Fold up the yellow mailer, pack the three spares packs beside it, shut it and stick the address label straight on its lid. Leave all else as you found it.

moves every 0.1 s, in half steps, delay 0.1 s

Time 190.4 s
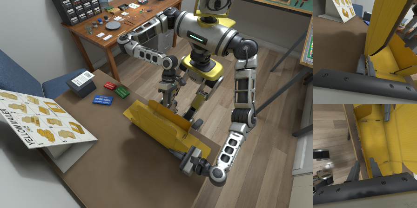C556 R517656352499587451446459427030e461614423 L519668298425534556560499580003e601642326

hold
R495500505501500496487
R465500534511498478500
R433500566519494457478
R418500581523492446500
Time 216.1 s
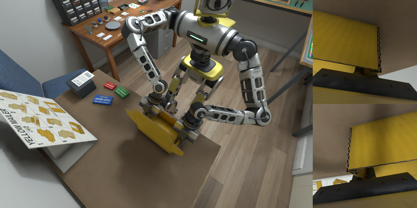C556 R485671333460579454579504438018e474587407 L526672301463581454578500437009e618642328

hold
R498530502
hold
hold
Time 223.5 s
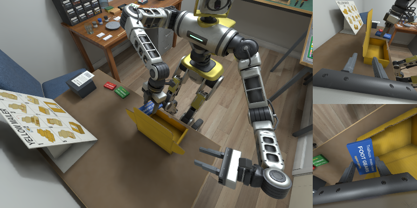C556 R497647339481597486567502425057e474577411 L540634282418537542550514585045e614634322

R562542415499470496500
R537570430503484495500
R515586456503494496500
R500590482500498498500
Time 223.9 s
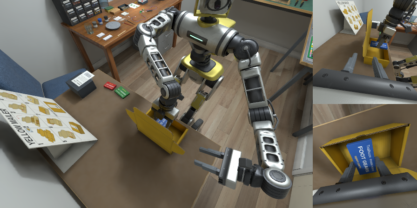C556 R509658322487598484580500440057e488588398 L540634282418537542550514585045e614634322

R493578494
R493558496498500500517
R495528495
hold
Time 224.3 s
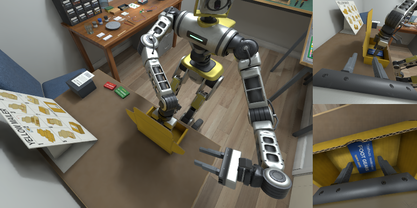C556 R508673320488598483580500440074e492599395 L540634282418537542550514585045e614633322

hold
hold
R501448504
R505400507500504498500
R503384513497520485500e471428521
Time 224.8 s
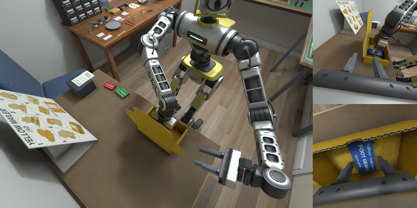C556 R508669320488598483580500440074e491597395 L540634282418537542550514585045e614634322

R500396522494538470500
R488402538494552460500
R483404554499562453500
R475406560508564449500
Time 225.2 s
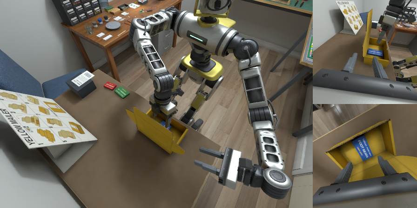C556 R507646325502598481561484423074e481583403 L540634282418537543550514585045e614633322

R467412563513564446500
R458422557515562444500
R452434543513556446500
R469462524507536465500
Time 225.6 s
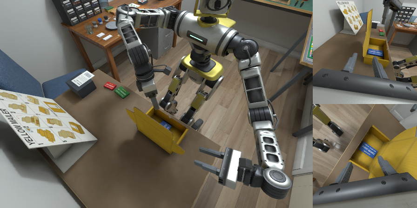C556 R501626338531593480510476403074e465579419 L540634282418537543550514585045e614633322

R488488508
hold
hold
hold
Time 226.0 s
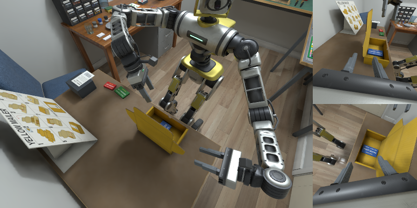C556 R497621341541588477491479403074e461581424 L540634282418537542550514585045e614633322

hold
R462526535505516497503
R424552570511530494504e452514584
R406562589511536494500
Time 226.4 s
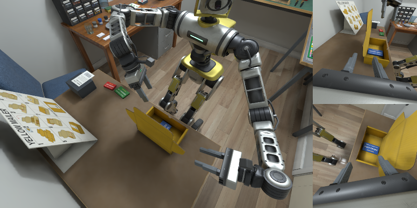C556 R489627348540588476480483404078e455582433 L540634282418537542550514585045e614633322

R411558586509534494500
R411560584509534494500
R409562586511534494505
R411560586511532496500
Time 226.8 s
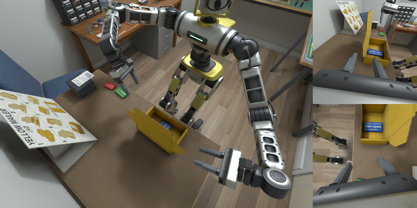C556 R471638364538588472458490410083e449587449 L540634282418537542550514585045e614633322

R413560584509532496500e493520582
R411560584509532494500
R417554579509530494500
R449534549507520497500
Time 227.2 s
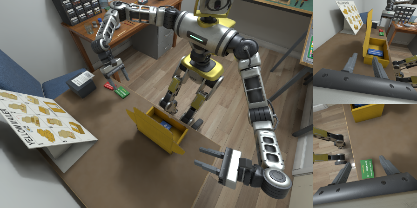C556 R452651383535589470437498423083e447592468 L540634282418537542550514585045e614634322

R482512517
hold
hold
hold
hold
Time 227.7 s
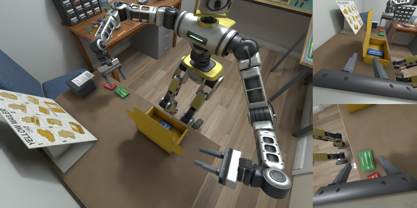C556 R448654387534589469432500426083e448594473 L540634282418537542550514585045e614634322

hold
R500498498
hold
R500500498
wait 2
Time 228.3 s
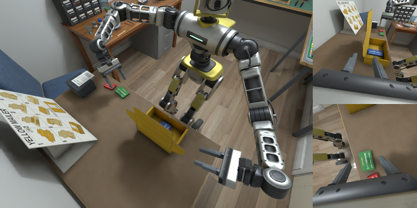C556 R448654387533589469432500426083e448594473 L540634282418537542550514585045e614634322

R505542497
R507582493500500500492
R506590493
R503570496500500500491
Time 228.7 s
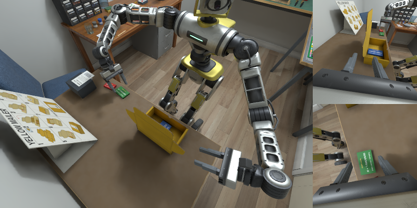C556 R449665386534589470432500426075e447598471 L540634282418537542550514585045e614634322

R500544500
R500520500500500500485
R500508500
Re500494500
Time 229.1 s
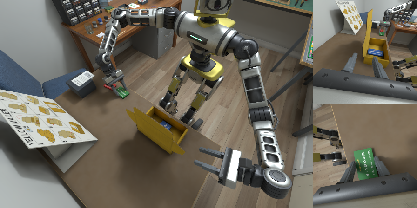C556 R449673386534589470433500426054e447602469 L540634282418537542550514585045e614634322

hold
hold
hold
R500462500
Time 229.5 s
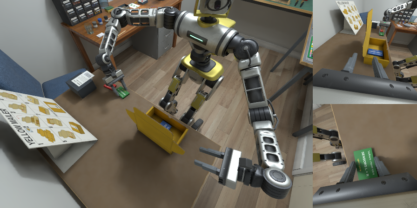C556 R449673386534589469433500426054e447601469 L540634282418537542550514585045e614634322

R500424500
R500436498
R502478500
R500498500
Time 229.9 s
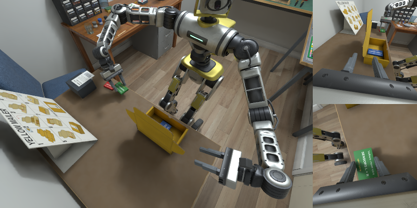C556 R449662386534589470432500426054e447597471 L540634282418537542550514585045e614634322

hold
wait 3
R500502502
hold
hold
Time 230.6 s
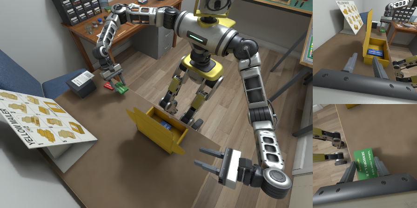C556 R449662386534589470432500426054e447597471 L540634282418537542550514585045e614634322

hold
R536490462492510519500
R574476425485520536500
R592464411481526535500e501454457
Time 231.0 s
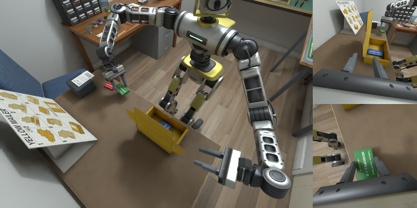C556 R457660378520591463428487431054e447594469 L540634282418537542550514585045e614634322

R587462414481530525500
R585462415481536514500
R585458415482542509500
R585456413484548499500
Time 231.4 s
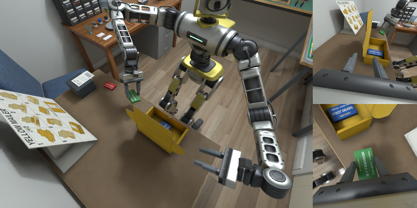C556 R473653362498587450418470451054e448588457 L540634282418537542550514585045e614634322

R585458413486554491500
R583464413488562481500
R585470413489568475500e564496374
R581488412494574468500e578502377
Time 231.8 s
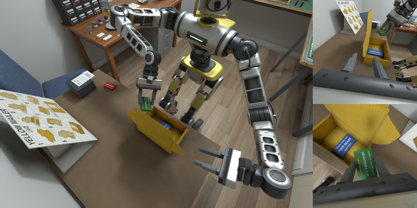C556 R494644341482583447403477498054e459584425 L540634282418537542550514585045e614634322

R576512416499580465500
R563548421502582468500
R547574432503574474500
R523588456503548484500
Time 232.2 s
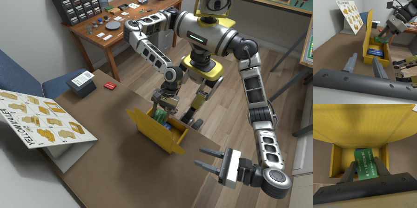C556 R507650325474588459412497547054e474589406 L540634282418537542550514585045e614634322

R504590480501520494500
R493576493
R495556495498500500517
R497528495
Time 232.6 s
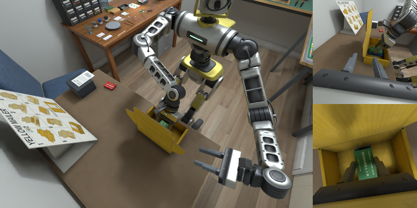C556 R508667321473589464420500560054e484601399 L540634282418537542550514585045e614634322

hold
hold
hold
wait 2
R498446508
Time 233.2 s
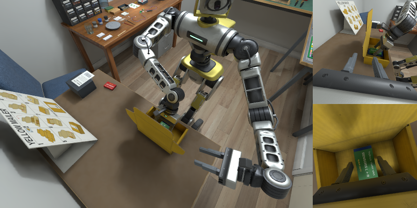C556 R508669320473589463420500560071e485603399 L540634282418537542550514585045e614634322

R492398519502504498500
R462406545507518497500
R428446571511530494500
R409472586512538490500
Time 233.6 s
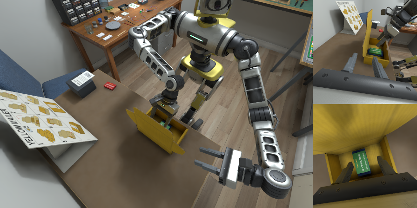C556 R503653327471590469426499567071e480594402 L540634282418537542550514585045e614634322

R406484591511540486500
R406492591508540481500
R404498591508542479503e431498588
R404504591507542477500e438502592
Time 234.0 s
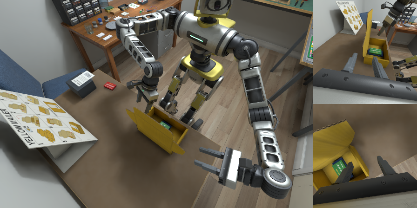C556 R482650346475595483448502585072e464591417 L540634282418537542550514585045e614634322

R406506591507542475500
R406510591506544473500
R406512589506546473500
R406514589506546473500
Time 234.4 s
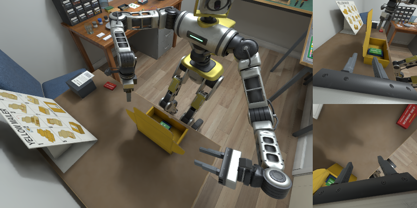C556 R462651366490599493479505598074e452593438 L540634282418537542550514585045e614634322

R408512589504548472500
R408510591503550474500
R406508591503550476500
R406508589500552478500
